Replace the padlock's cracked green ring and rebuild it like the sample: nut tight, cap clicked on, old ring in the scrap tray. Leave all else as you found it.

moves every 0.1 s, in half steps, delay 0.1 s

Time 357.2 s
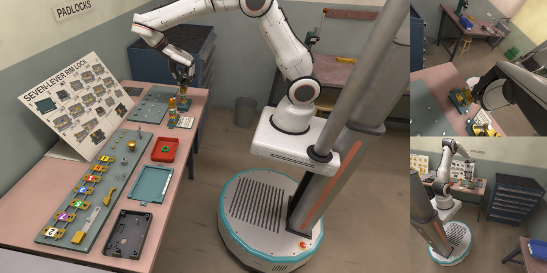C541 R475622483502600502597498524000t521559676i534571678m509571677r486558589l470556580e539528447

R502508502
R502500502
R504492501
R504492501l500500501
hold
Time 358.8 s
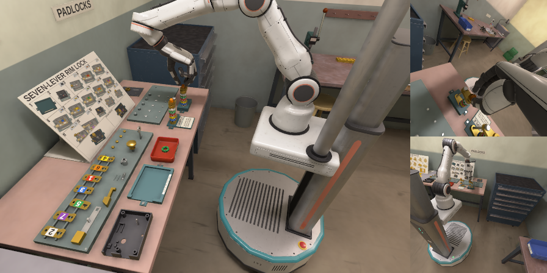C541 R475620483504600501597496524015t522548677i534584678m509585678r486557594l469555585e539528447

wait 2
R502506502
R502514502
R502516502
R502514500
R502508500
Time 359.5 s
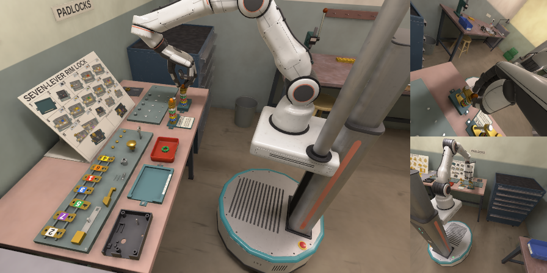C541 R475624483504600501597496524015t522548677i534584678m509585678r486557594l469555585e538529447

hold
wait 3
Rt500506500i500495500m500495500
hold
Rt500506500i500495500m500500499
Rt500501499i500495500
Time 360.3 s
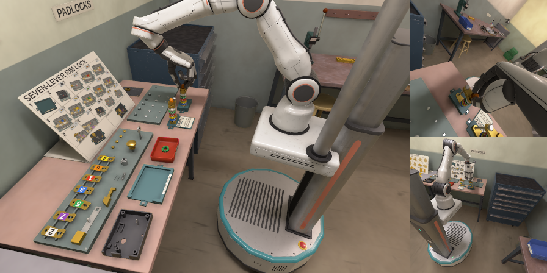C541 R475624483504600501597496524009t522551678i534580678m509583679r486557594l469555585e538529447

Rt500505498i499499499m500496498
Rt501508497i499498498m499493498r500500498l501501498
Rt501510497i499498498m499493498r500500496l501501496
Rt501509498i499497499r500500496
Rm500493498r500500496l501501496
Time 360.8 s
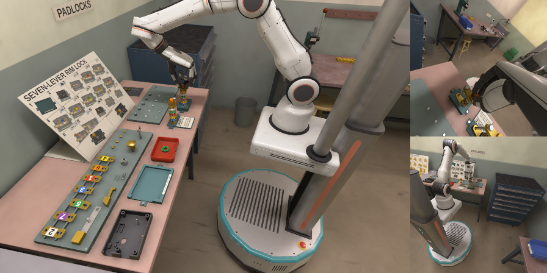C541 R475624483504600501597496524008t521553677i534579677m509584678r486557591l470556582e538529447

Rr500500496l501501496
R502498500r500500496
R502496500r499501496l500501497
R502494500r499501496l500501497
R502492502
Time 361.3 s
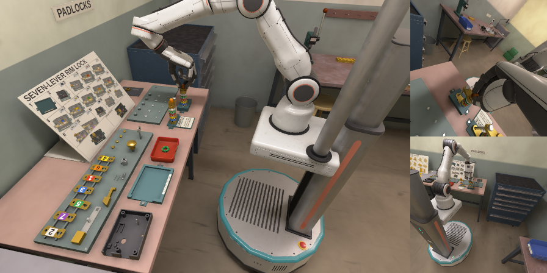C541 R475624483504600501597496524008t521553677i533580678m509584679r486558584l470558576e538529447

R502490502t501509497i499496499m500492497r500501497l500501497
Rt501510497i499495499
Rt501511496m499491496r500502498l500501498
Rt501511497i499495498
Rr499502499
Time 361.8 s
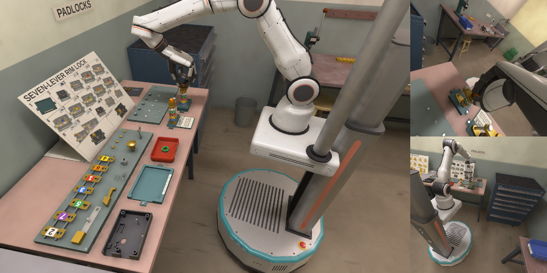C541 R475623483504600501597496524007t521553677i534579678m509584679r486559580l469559573e538529447

Rr499502499
hold
hold
R502500500
R502504500
hold
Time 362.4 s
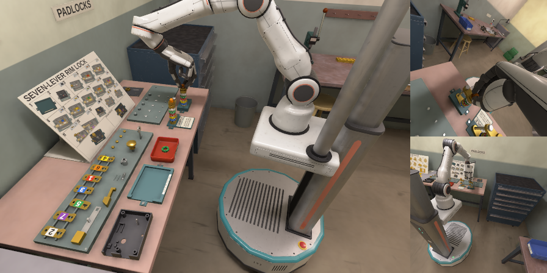C541 R475624483504600501597496524007t521553677i533579678m508584679r485561580l469559572e538529447

R502500500t501510497i499497499m500492496
Rt501508498m500493497
hold
Rt501506498i500498499m500495498
Rt500502499i500499500m500498499
Rt500499500i500501500m500501500
Rt500499500i500501500m500502500
Rt500498500i500502500m500502500
Rt500498500i500502500m500503500
Rt500494500i500506500m500505500r500499502l500499502
Rt500490500i500511500m500509500r500500505l500500504
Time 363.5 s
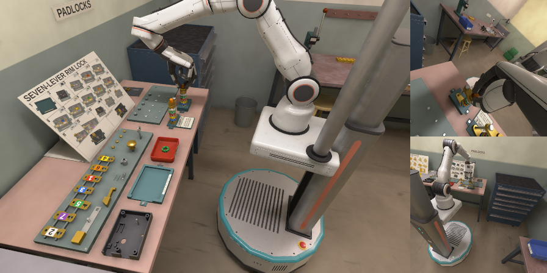C541 R475624483504600501597496524014t521550677i534582678m509587679r485561580l469559572e538529447

Ri500509500m500505499r500499506l501497507
Rr501495506l502496506
Rm500499499r500496506l501498506
Rt501500500r500499507l501499504
R502496502
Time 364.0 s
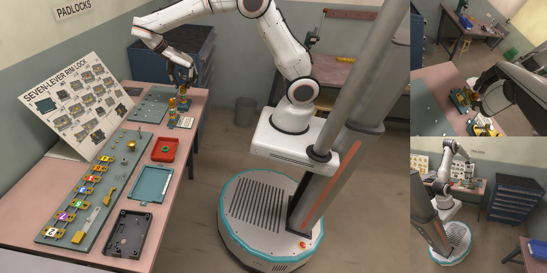C541 R475624483503600501597496524031t521540677i534592678m509592678r486556591l469556583e538529447

R502488502l501500502
R502476500
R502466500l500500501
R500456498
R493438495
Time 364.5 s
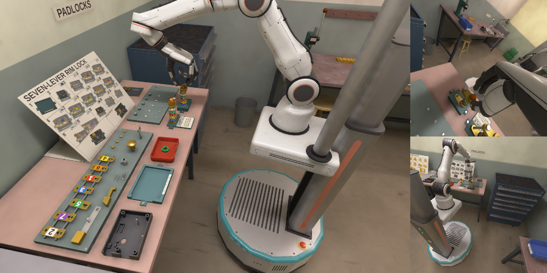C541 R475618483503600501597497524031t521541677i534592678m509592678r486557594l470555584e539528447

R487428492
R487440492
R489460494
R493480497500500500500
R500494500
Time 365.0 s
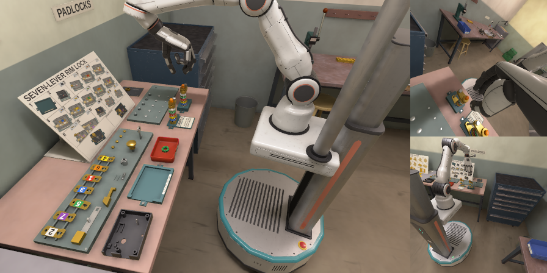C541 R471603481503600501597497524030t522541677i534592678m509592678r486557594l469555585e539528446

hold
hold
hold
hold
hold
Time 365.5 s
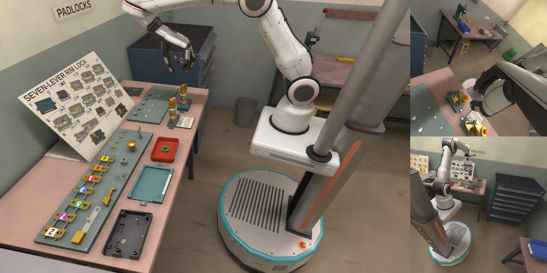C541 R471603481503600501597497524030t522541677i534592678m509592678r486557594l469555585e539528446

hold
hold
hold
hold
hold
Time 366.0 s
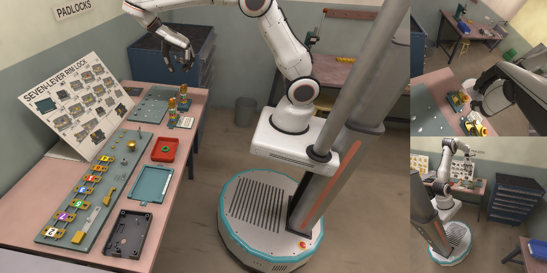C541 R471603481503600501597497524030t522541677i534592678m509592678r486557594l469555585e539528446

done
